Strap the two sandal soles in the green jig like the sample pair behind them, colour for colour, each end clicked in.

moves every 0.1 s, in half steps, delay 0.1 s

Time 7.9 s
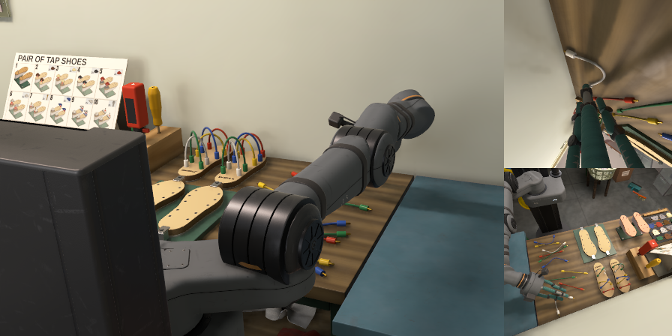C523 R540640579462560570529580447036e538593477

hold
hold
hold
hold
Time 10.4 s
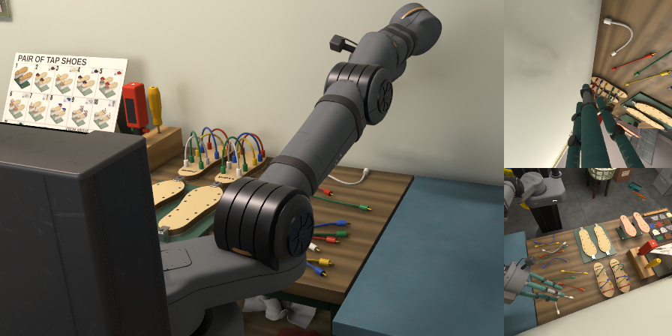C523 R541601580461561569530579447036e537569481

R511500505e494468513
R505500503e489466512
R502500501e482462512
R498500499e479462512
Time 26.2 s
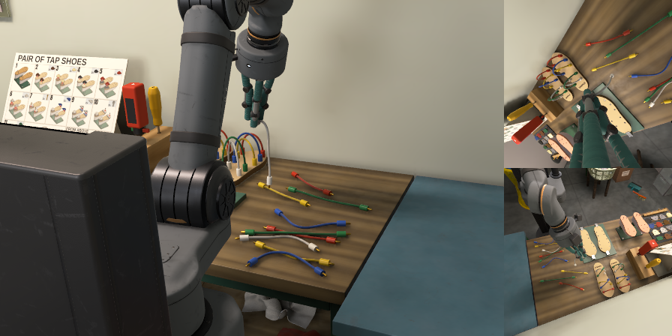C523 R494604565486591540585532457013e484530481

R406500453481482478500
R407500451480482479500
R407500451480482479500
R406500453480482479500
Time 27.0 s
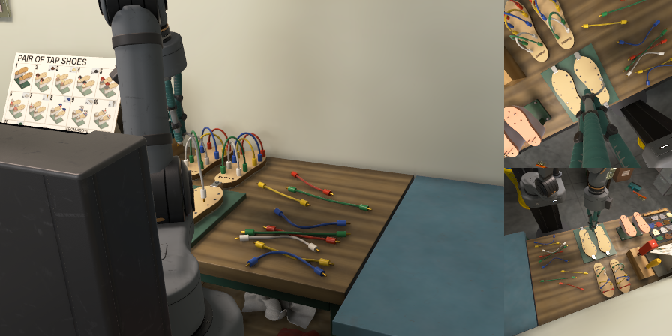C523 R453604544510599513598493481013e456526476

R475500487493496495500
R492500497498498499500
hold
hold
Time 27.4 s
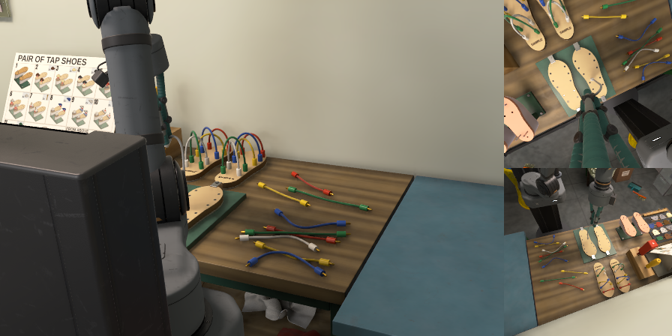C523 R448604542513599509598489485013e451527477

hold
hold
hold
hold
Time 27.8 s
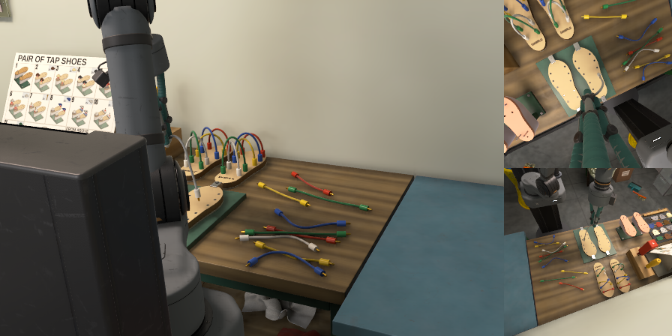C523 R448604542513599509598489485013e451527477

hold
hold
hold
hold
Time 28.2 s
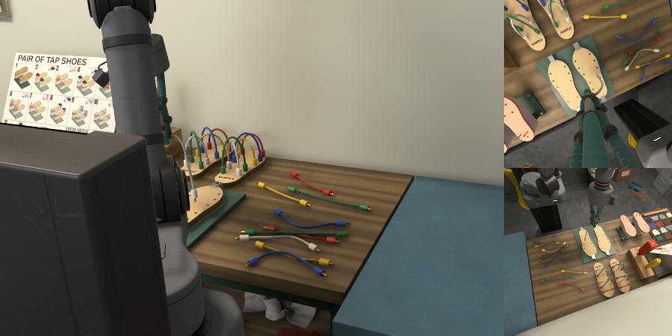C523 R448604542513599509598489485013e451527477

hold
hold
hold
hold
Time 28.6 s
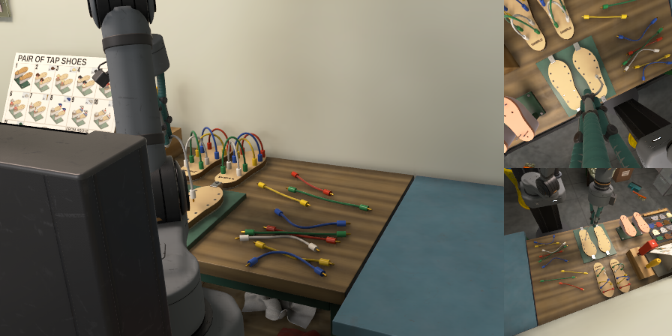C523 R448604542513599509598489485013e451527477

hold
hold
hold
hold
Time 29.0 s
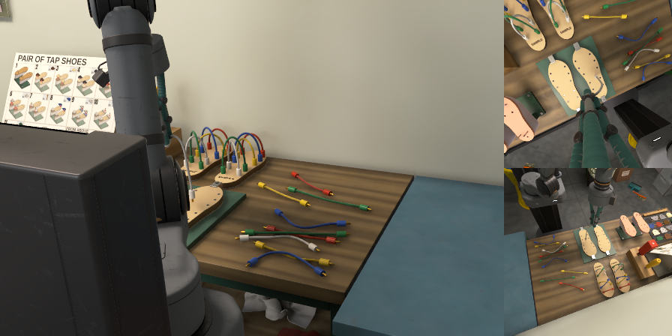C523 R448604542513599509598489485013e451527477

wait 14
R496524499499500497500
R490546500499500494500
R471554504499500487500
R453552504499500480500
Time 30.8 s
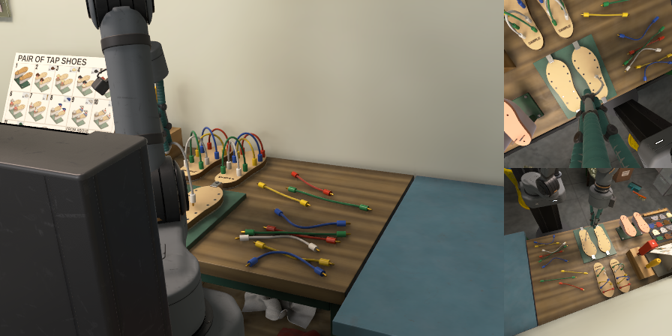C523 R447609542515599509598487485013e450527478

R442550504499500473500
R441548505499500473500
R442548506499500473500
R445548506498500474500
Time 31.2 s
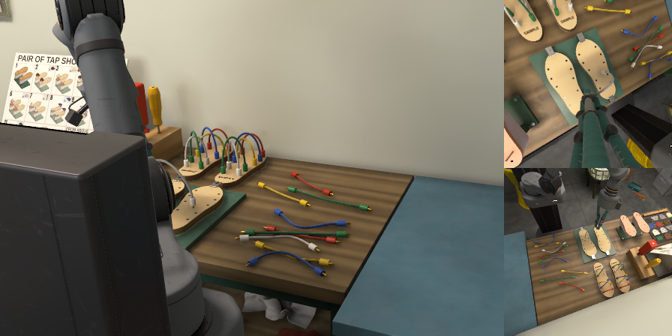C523 R436620543532595507594470485013e435532485

R443548505498500474500
R445546506498500474500
R453542504500498476500
R466534503499498480500
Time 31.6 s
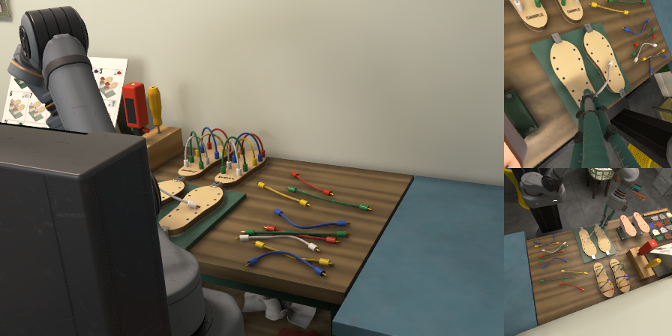C523 R424630544550587505586451486013e417545493

R484518501499500487500
R497506501
hold
hold
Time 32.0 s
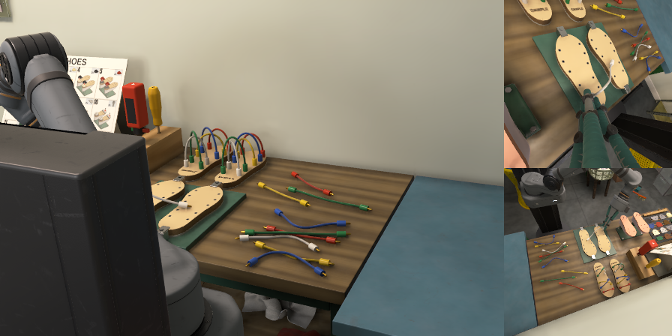C523 R420635544559581505580442486013e408553496

hold
hold
R500500500
hold
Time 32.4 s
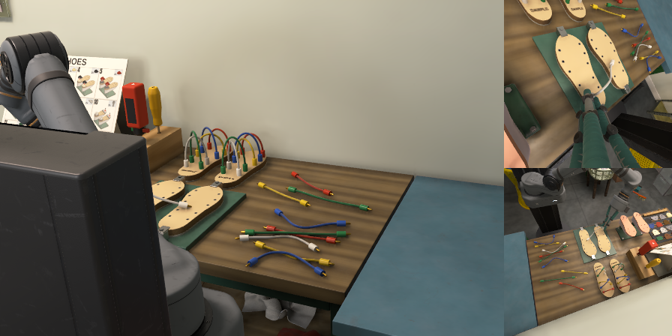C523 R420635544558581505581443486013e408553496

hold
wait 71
R502506501494500498500
R503512502489500498500
R501514503491500499500
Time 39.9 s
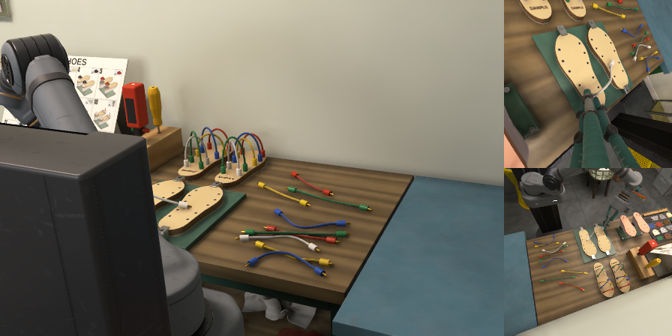C523 R420636544559581503580442488013e408554496

R500512500
R501512498
R501516498
R502522501500500500500
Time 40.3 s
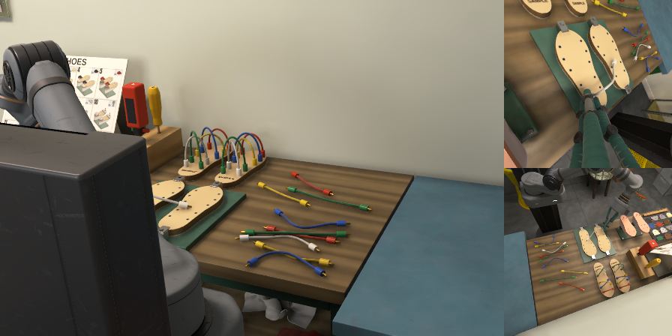C523 R420638544559580501580441490013e407557498

R503528502
R503530502
R506532502
R506530502
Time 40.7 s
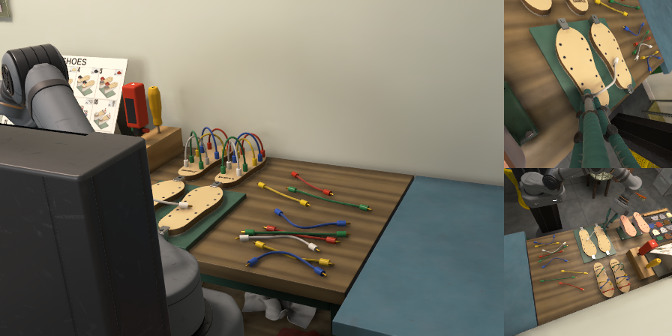C523 R420640544561580501579440489013e407558499

hold
hold
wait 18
R505528503
R503518502
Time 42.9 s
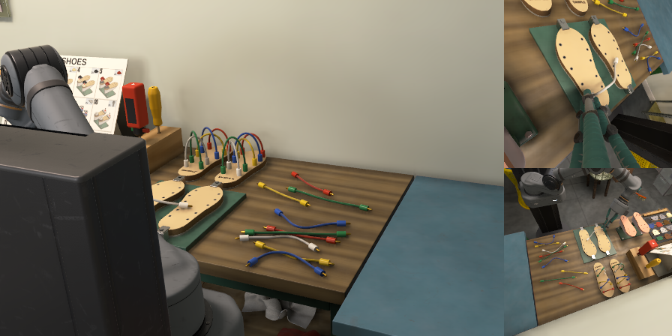C523 R420640544561579502579439489013e406559499

R503508502
R503502502
R501498503
hold
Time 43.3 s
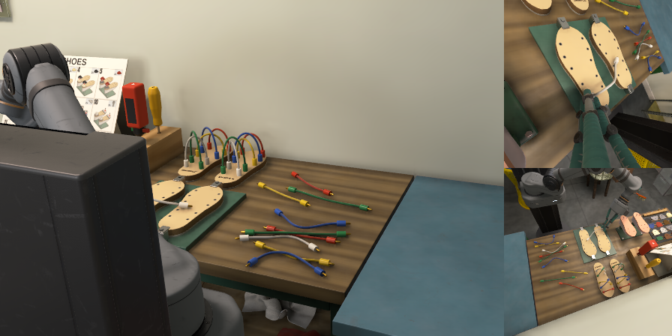C523 R420640544560580501580441490013e407558499

hold
R502498501
hold
hold
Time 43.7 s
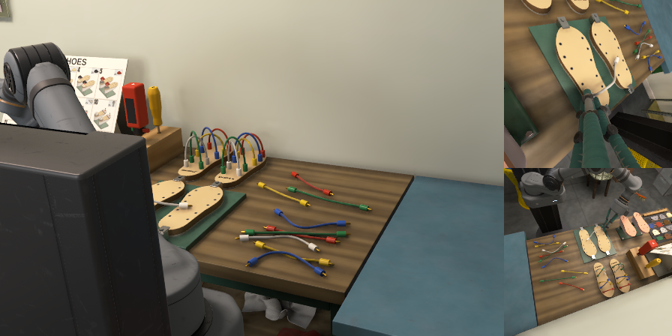C523 R420640544559581500580441490013e407558499

hold
hold
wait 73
R502498501501500498510
R502498501501500498507
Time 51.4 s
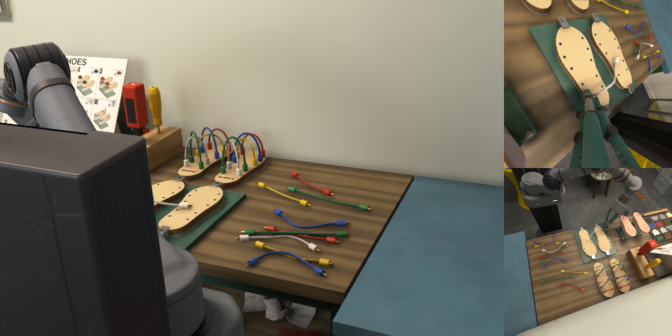C523 R420640544559581500580441490014e407558499

hold
hold
R498496499498498499505
R501478498494492498500
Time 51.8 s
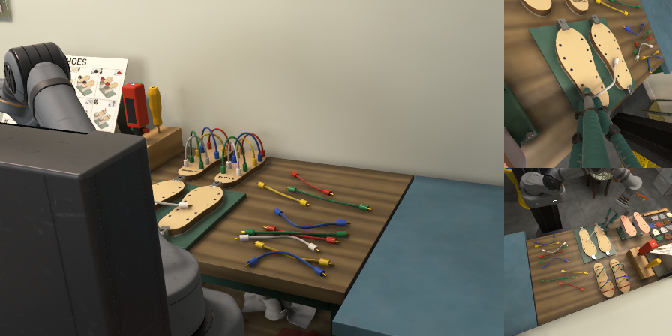C523 R420640544560580501580441490021e407558499

R507460497488484497514
R521456495477468491500
R533466491466452486500
R543484491459446482500
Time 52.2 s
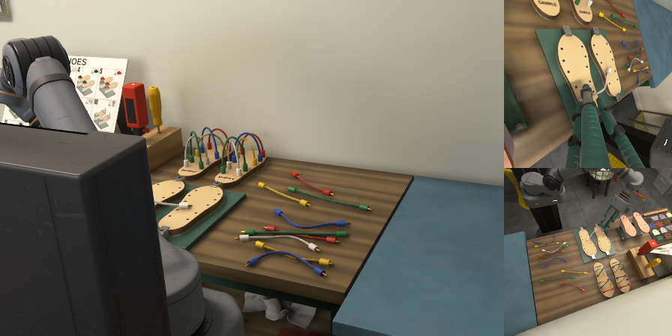C523 R422633544562579501578438506036e408555497

R548498490458448481500
R553504490455450481500
R554506489453450480500
R552504487453452480500
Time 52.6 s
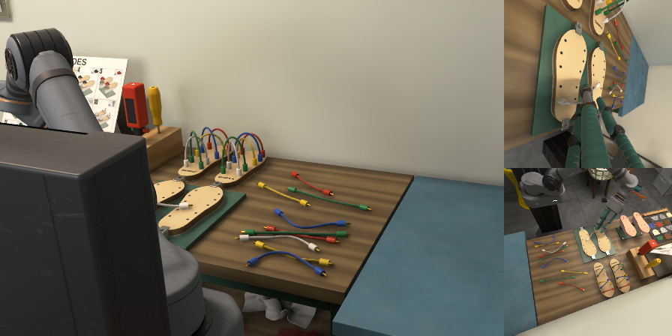C523 R434632541572570504554441559036e410551496

R547502488455456481500
R537502492463468487500
R526502494474478489500
R514500497487490494500
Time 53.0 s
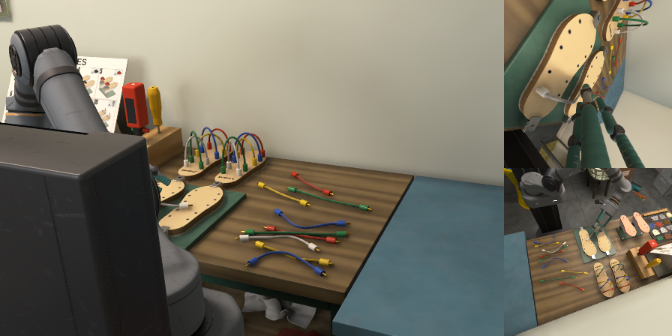C523 R443632539578562506526458587036e412550496

R503500499
R500500500500500500500
hold
hold
R518512498500496493495
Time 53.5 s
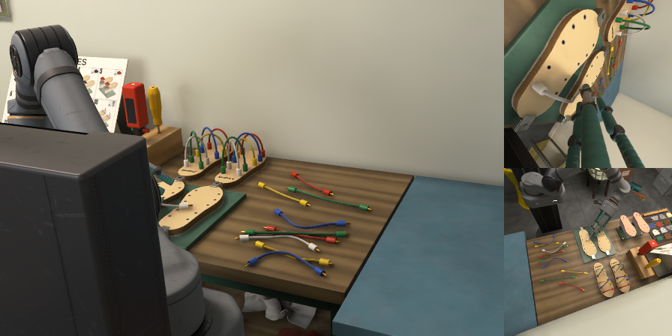C523 R444632539579561507523461589036e412550496

R537522499501492488489
R543526501501494488500
R537524503501496491491
R520520502
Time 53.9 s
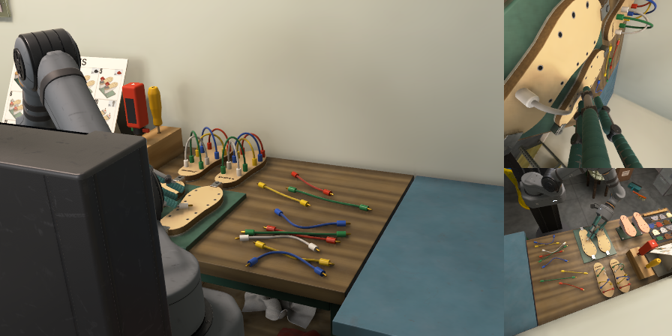C523 R451637539583555510516459590024e413552497

R507514500
R500508500
hold
hold
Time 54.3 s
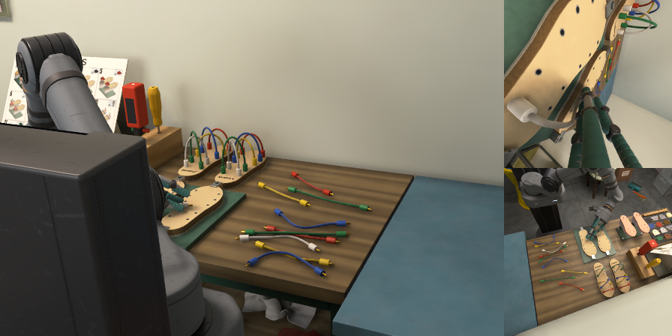C523 R453639539584554511515459590023e413554499

R500504500499500502490
R500504500499500502490
R500504500500500500478
hold
hold
